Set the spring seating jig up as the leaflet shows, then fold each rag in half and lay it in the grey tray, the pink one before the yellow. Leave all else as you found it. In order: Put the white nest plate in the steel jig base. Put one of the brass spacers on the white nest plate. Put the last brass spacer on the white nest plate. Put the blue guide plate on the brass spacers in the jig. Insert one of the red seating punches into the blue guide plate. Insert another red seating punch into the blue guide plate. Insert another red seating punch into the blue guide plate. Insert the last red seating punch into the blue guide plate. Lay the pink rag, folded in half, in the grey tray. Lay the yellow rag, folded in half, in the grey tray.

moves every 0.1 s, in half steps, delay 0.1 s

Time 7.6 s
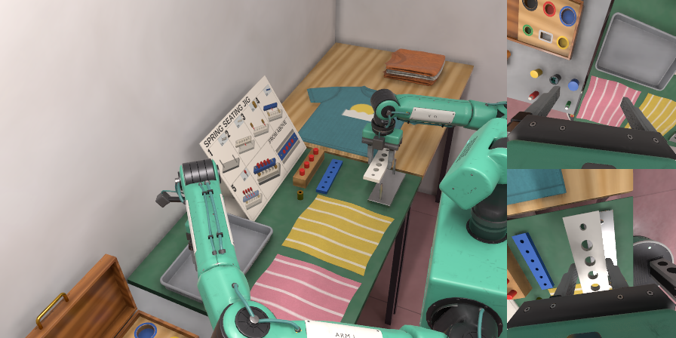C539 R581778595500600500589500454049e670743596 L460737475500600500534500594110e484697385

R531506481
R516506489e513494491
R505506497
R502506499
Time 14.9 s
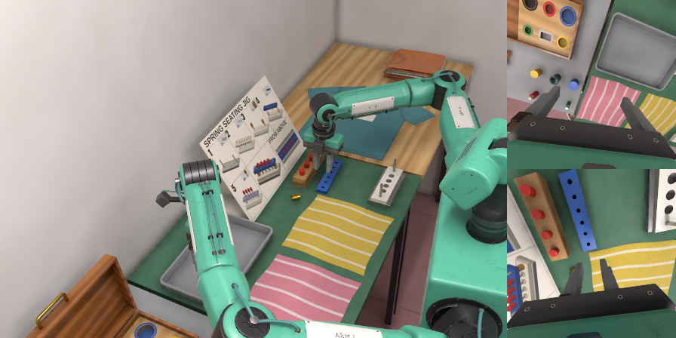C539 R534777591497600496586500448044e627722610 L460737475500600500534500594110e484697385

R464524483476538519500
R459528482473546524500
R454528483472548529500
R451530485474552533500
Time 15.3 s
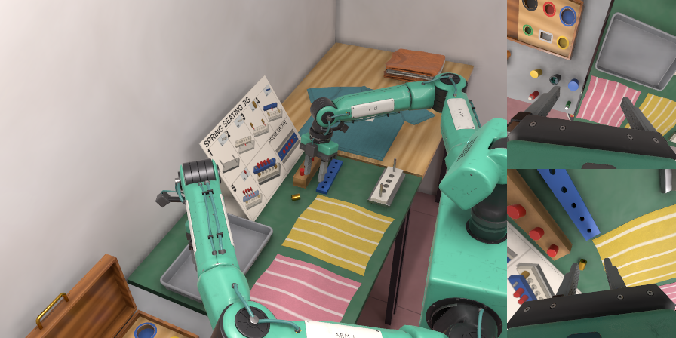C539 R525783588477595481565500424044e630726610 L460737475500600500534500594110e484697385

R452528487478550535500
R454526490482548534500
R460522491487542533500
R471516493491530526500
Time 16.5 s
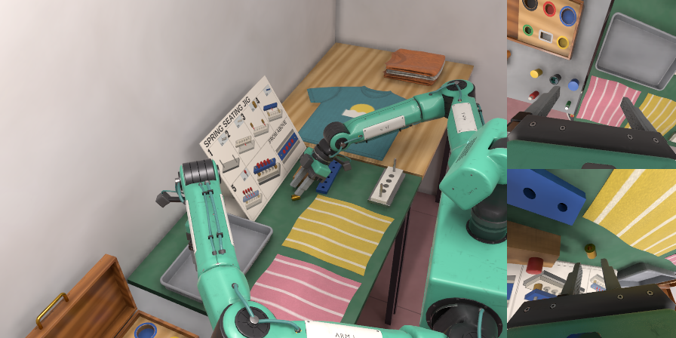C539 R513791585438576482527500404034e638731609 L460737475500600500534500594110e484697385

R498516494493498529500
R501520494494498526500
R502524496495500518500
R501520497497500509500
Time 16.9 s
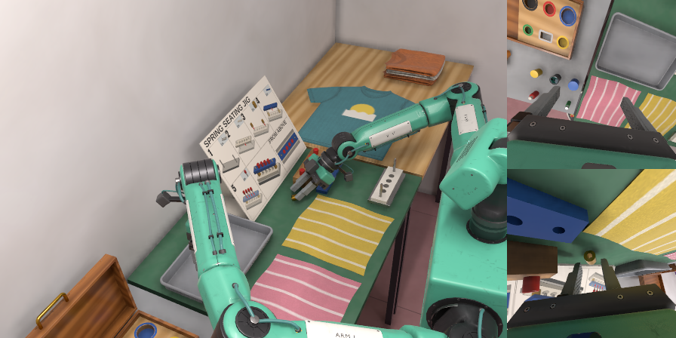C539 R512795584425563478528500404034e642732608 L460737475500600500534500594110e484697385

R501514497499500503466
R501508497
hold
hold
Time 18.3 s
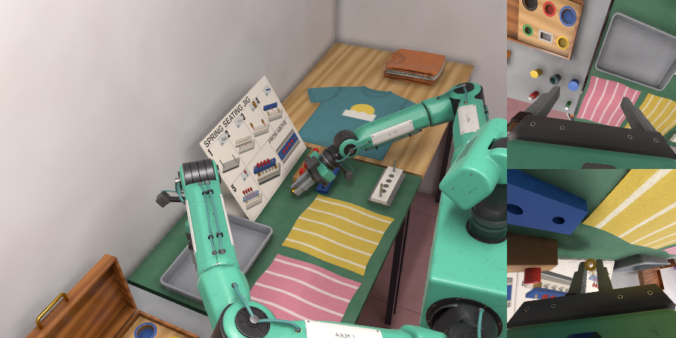C539 R512786584425562478528500404018e645732608 L460737475500600500534500594110e484697385

R535416505505492482500
R556446508510488472500
R574482512513486462500
R581500515513484459500
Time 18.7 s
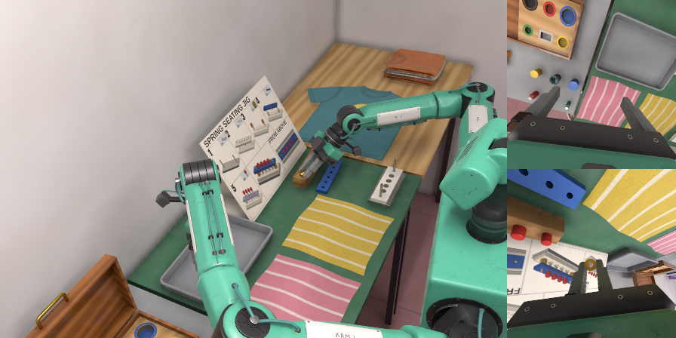C539 R524775587440577478535500406018e650731606 L460737475500600500534500594110e484697385

R581504519516484460500
R583506518518484459500
R585504517519484458500
R584502520520484459500
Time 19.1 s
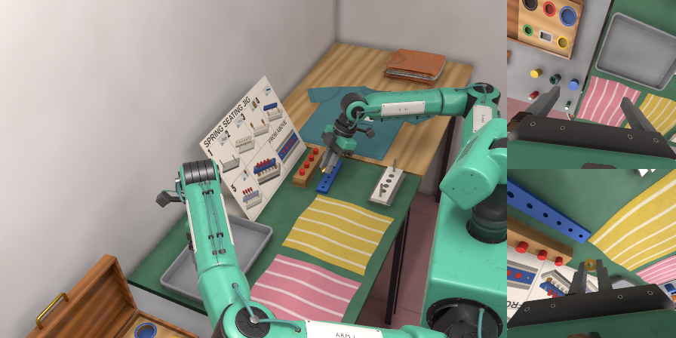C539 R541776591467593483545500411018e652731605 L460737475500600500534500594110e484697385

R584502520523482460500
R585502522523484460500
R584500523523484460500
R584500523524484461500
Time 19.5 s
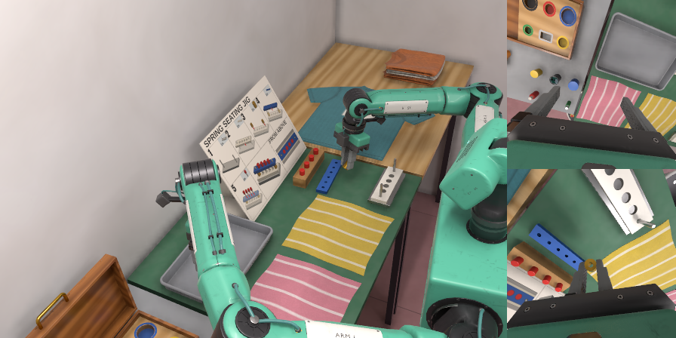C539 R556777596492600495554500416018e653731605 L460737475500600500534500594110e484697385

R584498523526484463500
R583498525527484462500e508510497 Le499500503
R576496523527484465500
R557496516521488474500
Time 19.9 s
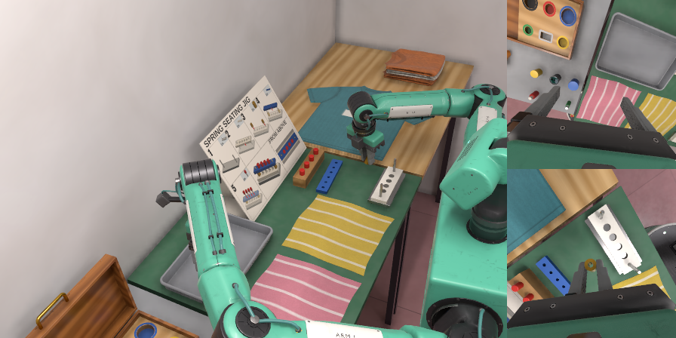C539 R573777601517597514563500423018e655732604 L460737475500600500534500594110e484697385

R538498510513494484500
R523498506509496489500
R521496505509496492500
R522496504509496492500
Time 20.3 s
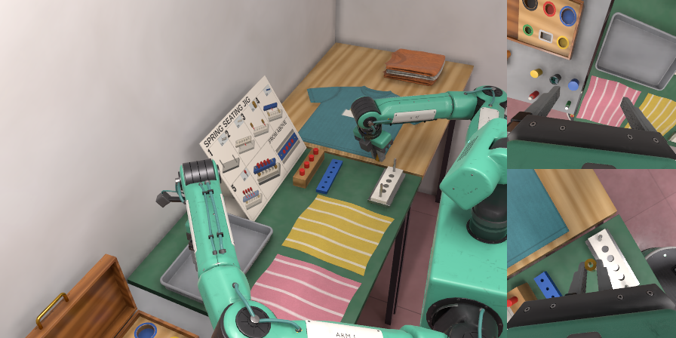C539 R581776604528592526568500426018e657733603 L460737475500600500534500594110e484697385

R522498504509496492500
R522498504509496492500e506482498 Le499502503
R523496506509496492500e506472498 Le499502503
R527494508511494488500e508466497 Le499500503
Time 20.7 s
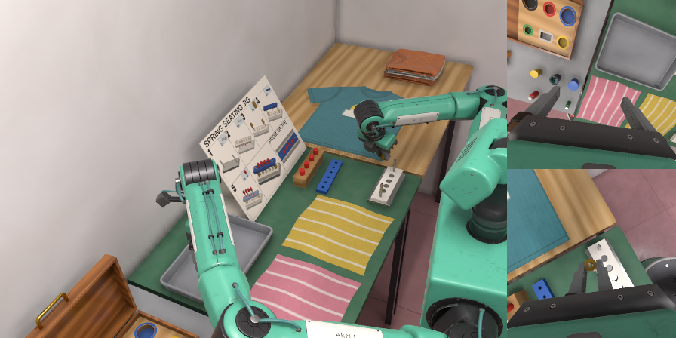C539 R585776605533589532570500428018e659731602 L460737475500600500534500594110e484697385

R530494508513494487500e508468494
R530496508511494488500e511472495
R530494508512494489500e510472493
R529494507512494489500e511476495
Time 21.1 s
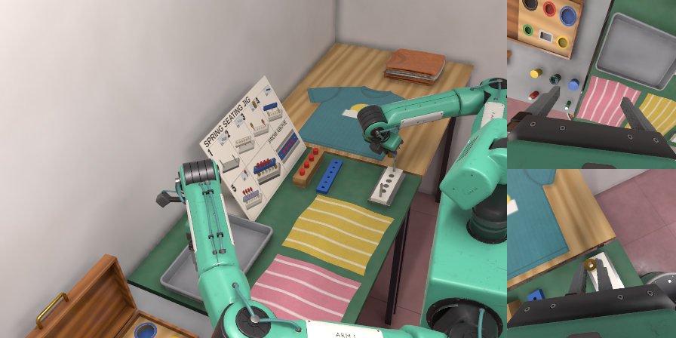C539 R591776608539583541573500431018e662724601 L460737475500600500534500594110e484697385

R526494506512494489500e509482496
R518496505e505486497
hold
hold
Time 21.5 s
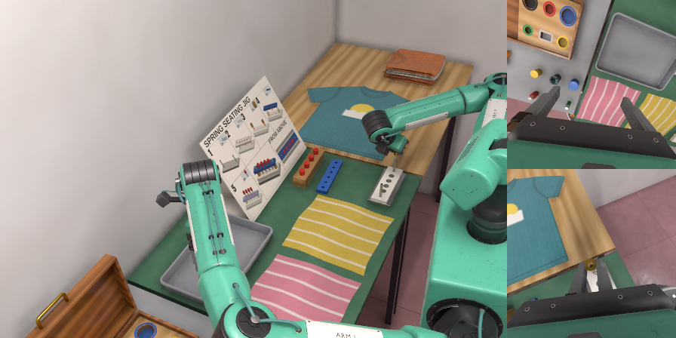C539 R595776609541579546575500433018e664721600 L460737475500600500534500594110e484697385

R501496497502500499500
hold
hold
R497506492
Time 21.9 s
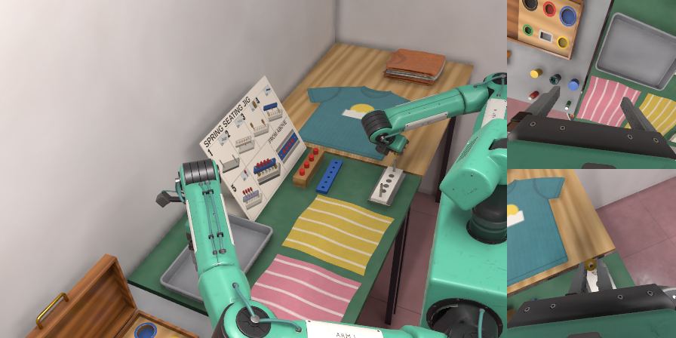C539 R595775609542578547575500433018e663721600 L460737475500600500534500594110e484697385

R495514489
R496516491
R498516494
R501516497
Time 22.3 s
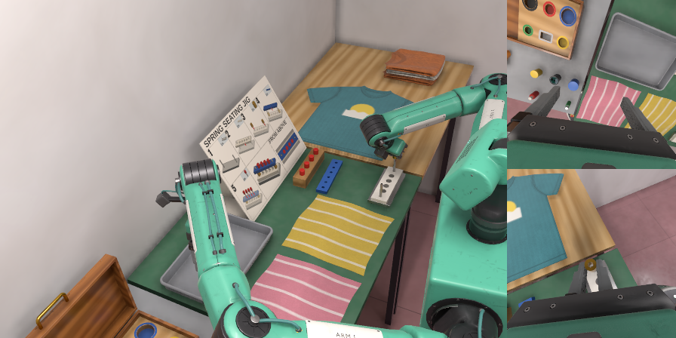C539 R594779607542578547575500433018e661722601 L460737475500600500534500594110e484697385

R502520499
R501530497
R501540497
R502540499
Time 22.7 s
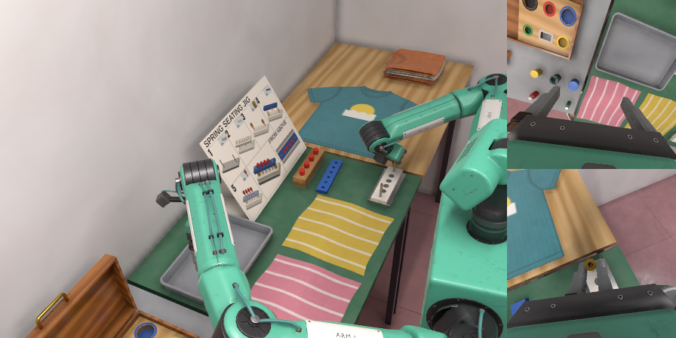C539 R594786607542578547575500433018e660723602 L460737475500600500534500594110e484697385

R502536499
R501524497
R501514497
R502506499
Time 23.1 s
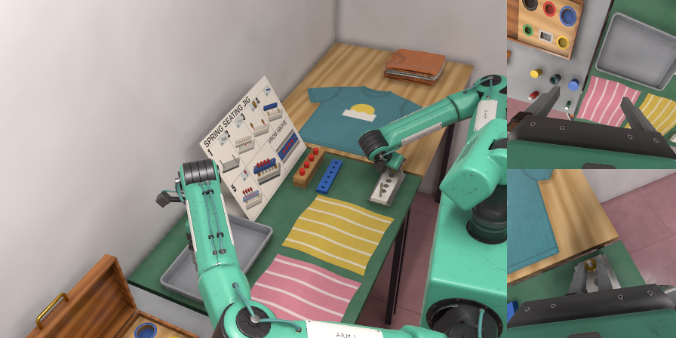C539 R594791607542578547575500433018e659724602 L460737475500600500534500594110e484697385

hold
hold
L502498499
R502500499500500500520
hold
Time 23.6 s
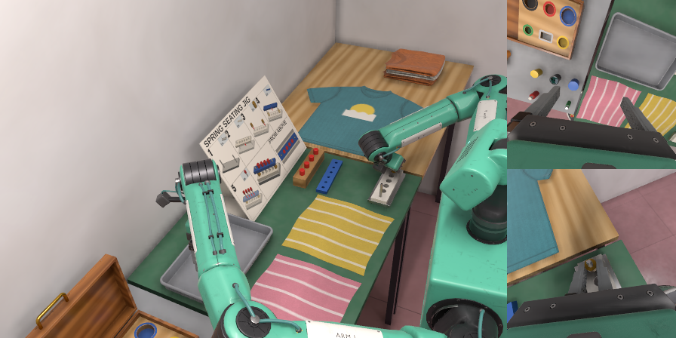C539 R594792607542578547575500433024e659724603 L460737475500600500534500594110e484697385

hold
R502498496
R502494496
R501482497
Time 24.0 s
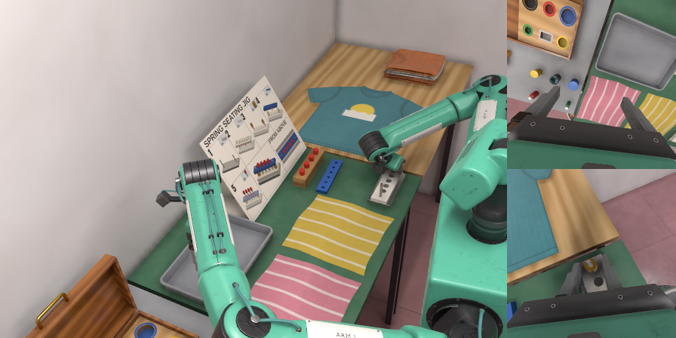C539 R594792607542578547575500433038e659724603 L460737475500600500534500594110e485697385

R501462497
R501434497498500501500
R495416496497498502494
R472430488486492512500
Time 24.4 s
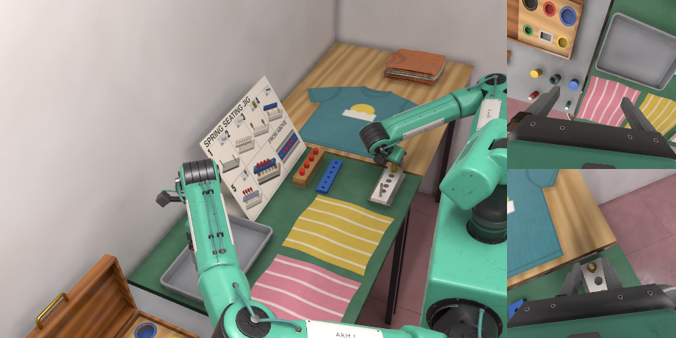C539 R593780607541579546575500434032e661722601 L460737475500600500534500594110e485697385

R449464479474486523500
R434486475465482527500
R428498469463480528500
R416500458465480524500
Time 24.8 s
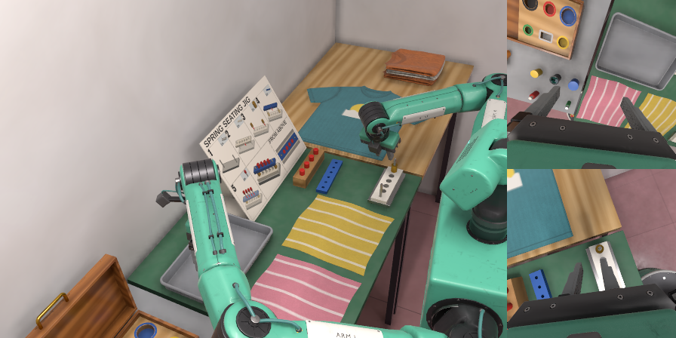C539 R581775602521593530583500444032e661723601 L460737475500600500534500594110e484697385

R405500446472480519500
R400500440484482511500
R403500436493484505500e384558536
R406498434500484500500
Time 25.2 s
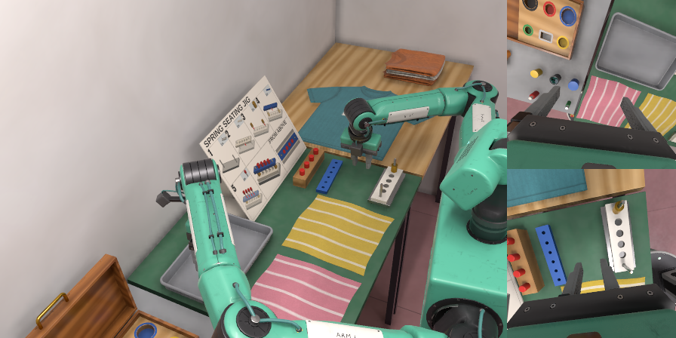C539 R563776592510598518589500454032e650730606 L460737475500600500534500594110e484697385

R408498433503486498500
R407500433503486498500e356544507
R406500434504488499500e364514499
R407498433507488500500e372492494
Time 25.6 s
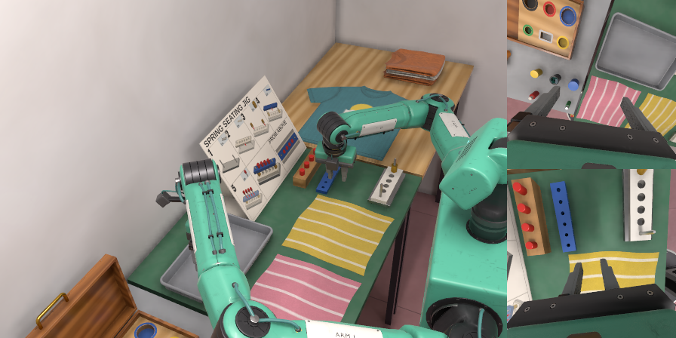C539 R540776577509597521594499465032e614741610 L460737475500600500534500594110e484697385

R407498433506486498500e373474485
R407498433504486499500e382460480
R407498435504488499500e386448472 Le498506504
R407498435506486501500e387440463 Le498506504
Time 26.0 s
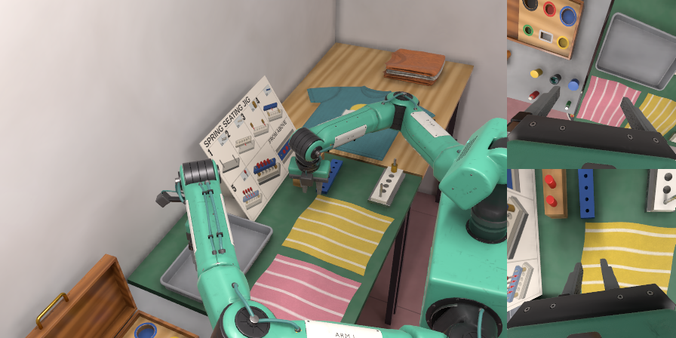C539 R522776564508596526596500473032e595736607 L460737475500600500534500594110e484697385

R406498438506486501500e393438454
R402500441504486499500e398432447
R397502449503488501500e403444440
R395504460504488502500e413472441
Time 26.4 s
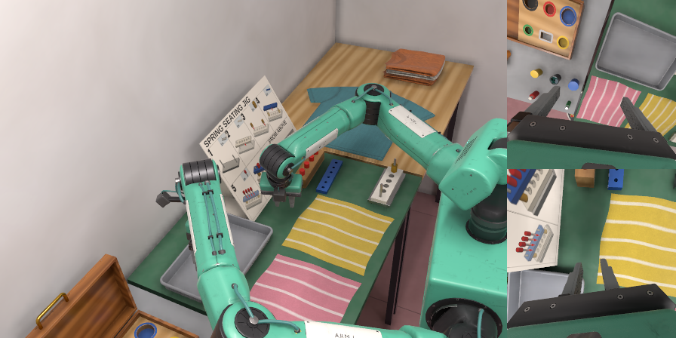C539 R499776551506595531599499483032e567720594 L460737474500600500534500594110e484697385

R391508473504486502500e416496439
R391514485503486501500
R390518498501488502500
R390520513501488502500
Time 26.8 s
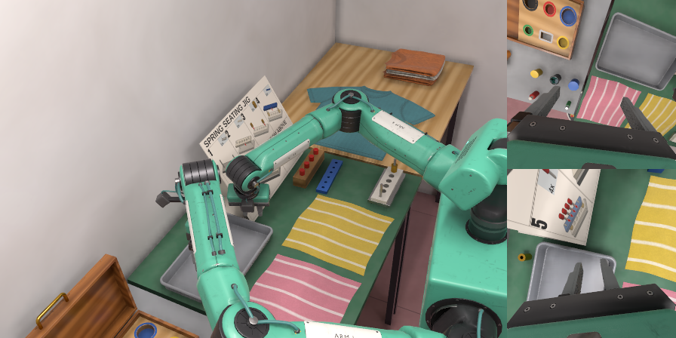C539 R475779547503594534600500492032e550720582 L460737474500600500534500594110e484697385

R392522526501488502500
R398524539501490502500
R404524547501490502500
R410526552498492501500
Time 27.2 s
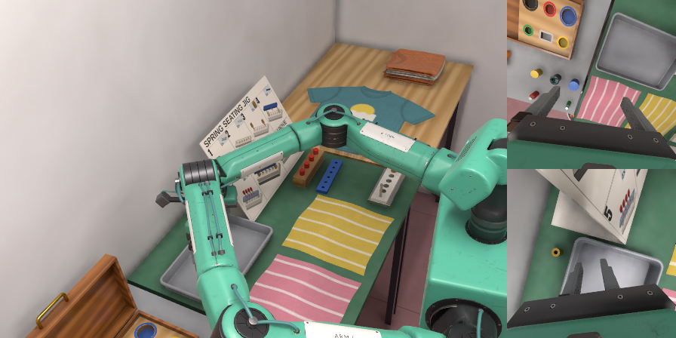C539 R452784554501594535600499500032e539723569 L460737474500600500534500594110e484697385

R419524551498492501500
R441518541
R465512527501496502500
R484506516
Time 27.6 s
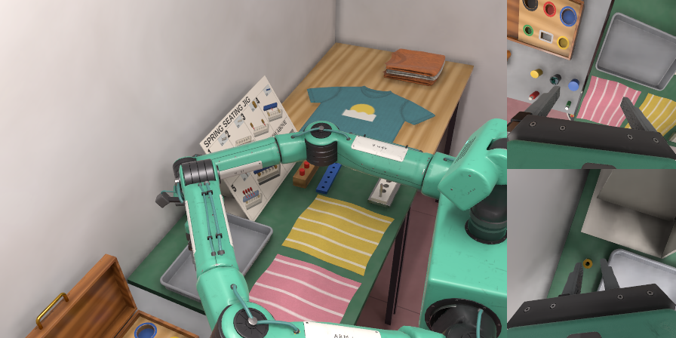C539 R438787562499594534600499504032e531728557 L460737474500600500534500594110e484697385

hold
R503502501
hold
hold
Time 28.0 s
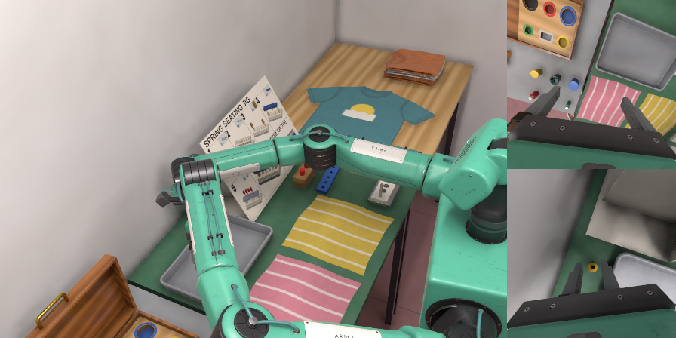C539 R438788563499594535600500504032e531728557 L460737474500600501534500594110e484697385

hold
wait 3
R503512498
R504526495
R504536495
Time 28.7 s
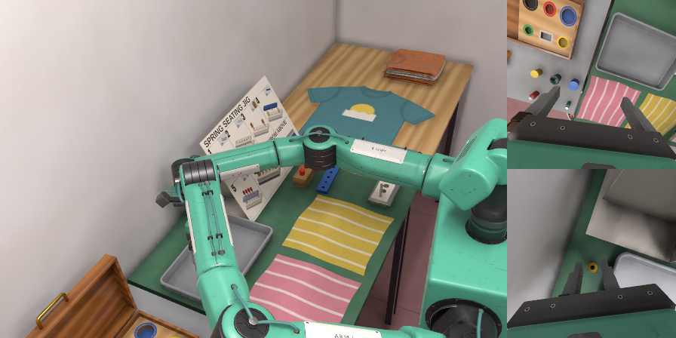C539 R438791563499594534600500504032e531730556 L460737474500600501534500594110e484697385

R503534498498500501500
R503528501
R503516501
R503506498
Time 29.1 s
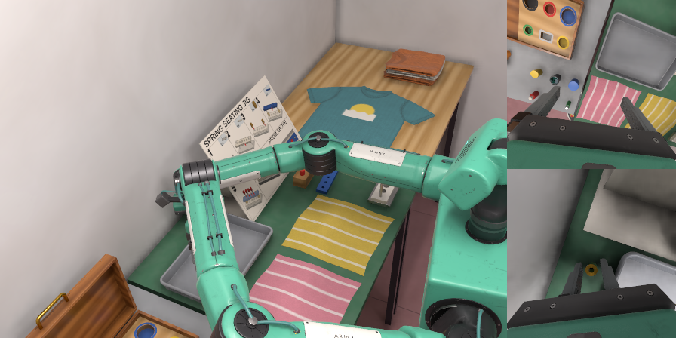C539 R438797563499594534600500504032e531733556 L460737474500600500534500594110e484697385

hold
R503498501
R503498501500500500468
hold
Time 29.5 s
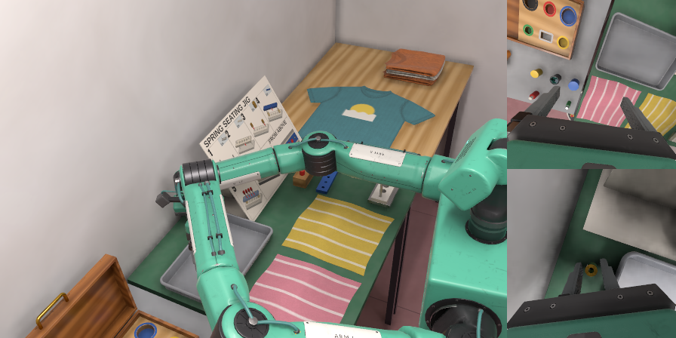C539 R438798562499594534600500504019e531734556 L460737474500600500534500594110e484697385

hold
hold
R503494501
R503482501
R503464501
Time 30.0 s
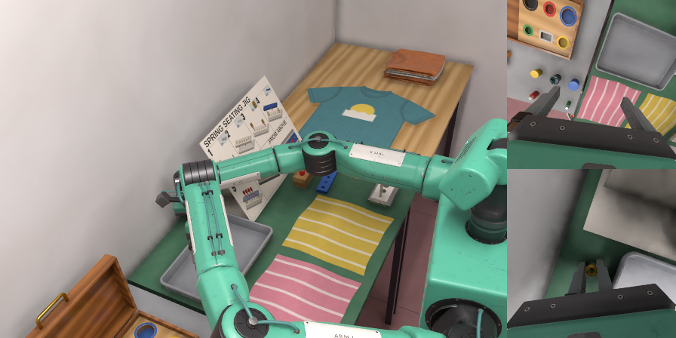C539 R438797562499594534600500504018e531733556 L460737474500600500534500594110e484697385

R503440498
R510422493
R534424482500502500500
R561442468500504500500
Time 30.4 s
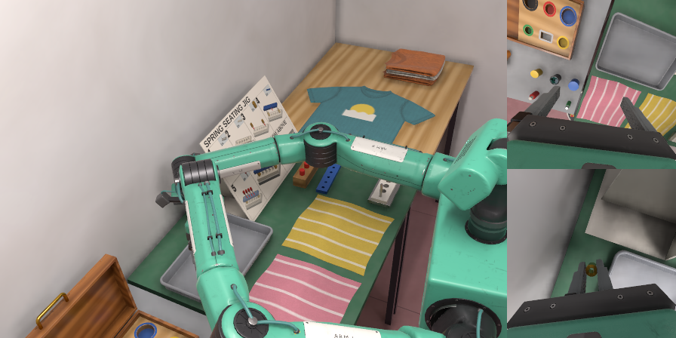C539 R440783561498594534600500504018e533725560 L460737474500600501534500594110e484697385

R583464455500506500500
R595478447500508500500
R599488446499510498500
R600488448499510498500
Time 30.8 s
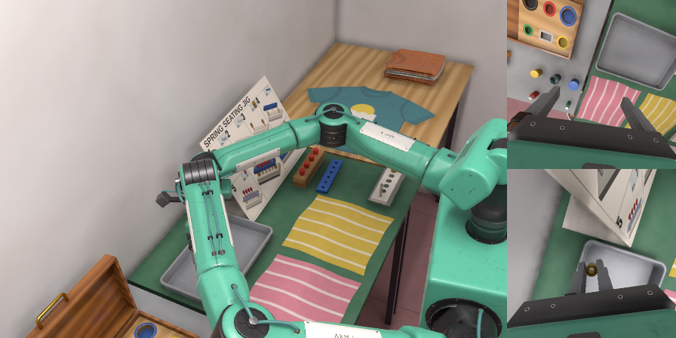C539 R459777551499594534600501499018e543720574 L460737474500600501534500594110e484697385

R604488457501512497500
R610490466501514497500
R612492479499516498500
R614494492499518498500e554488547
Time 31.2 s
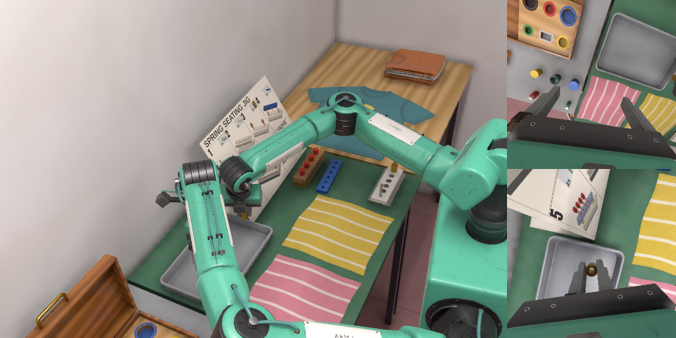C539 R481775544503594534599501489018e553718584 L460737474500600501534500594110e484697385

R613494509499518498500e558468542
R613496519499520498500e569472547
R610498529499522498500e572492548
R609502539499524498500e576506547
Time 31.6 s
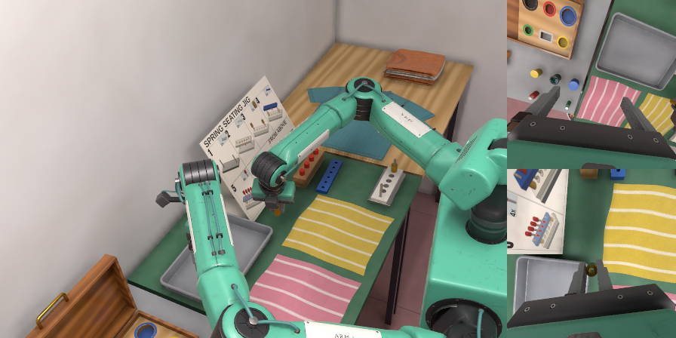C539 R505775548507594533597501476018e567714594 L460737474500600501534500594110e484697385

R607500543499524498500e582508545
R607500543501524497500
R607500543502524499500
R607500543500524500500
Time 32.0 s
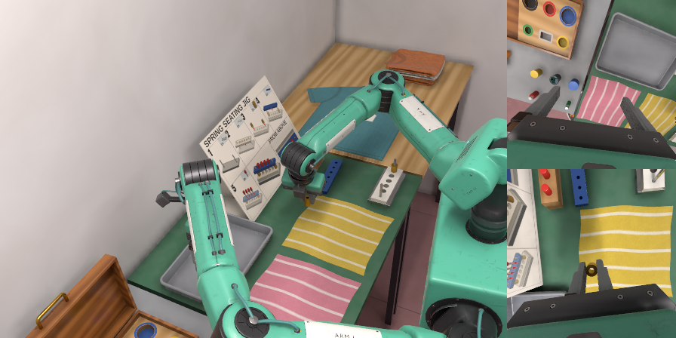C539 R524775556513594532592500461018e582715602 L460737475500600500534500594110e484697385

R607500543499524498500
R604500542501522497500
R604500542502522499500
R606498541500524500500
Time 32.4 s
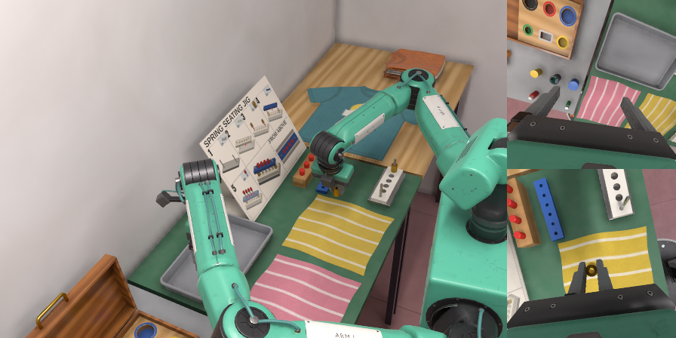C539 R549775566518594529584501445018e611720610 L460737475500600500534500594110e484697385

R606498541499524498500
R603500541501522497500
R598500537502520499500
R589498534500520500500
